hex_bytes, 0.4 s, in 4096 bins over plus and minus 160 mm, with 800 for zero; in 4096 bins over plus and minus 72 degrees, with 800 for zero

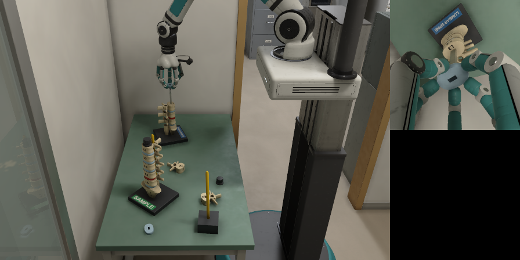R -118 655 1509, -1 100 0, -94 -1 -33, 28, tips 0 -26 146, 26 -9 146, 12 16 146, -12 16 146, -28 -10 146. Base. Camera 1679, 0 51 86, 100 0 0

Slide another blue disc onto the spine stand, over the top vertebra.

8007FF861800800800EB1800800800800800800800800800800800800800800800800800800
